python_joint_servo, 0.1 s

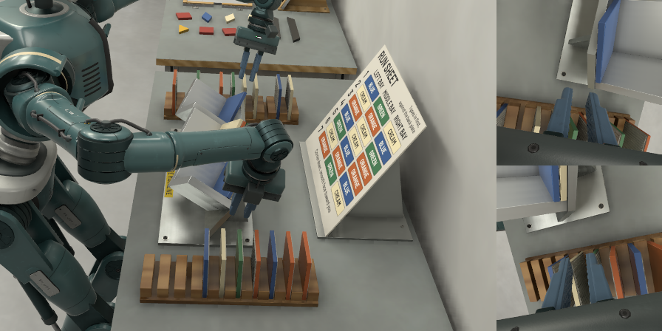R joints 108 59 -112 87 -61 87 -64, 455 -313 155, -20 27 -94, 98 1 -21, 18. L joints 102 51 -102 82 119 -90 122, 485 260 176, -21 -30 -93, -98 -1 22, 18. Torso joints 381. Base. Camera 376 -1442 982, 6 84 -54, 100 -3 7
right.servo_j([1.878, 1.023, -1.962, 1.522, -1.062, 1.523, -1.118])
right.gripper.move(0.018)
left.servo_j([1.778, 0.882, -1.776, 1.426, 2.075, -1.576, 2.138])
left.gripper.move(0.018)
torso.move(0.381)
base.move(0.000, 0.000, 0.000)

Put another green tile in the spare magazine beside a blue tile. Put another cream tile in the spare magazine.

right.servo_j([1.910, 1.066, -1.985, 1.607, -1.212, 1.481, -1.089])
left.servo_j([1.792, 0.957, -1.807, 1.489, 1.910, -1.554, 2.095])
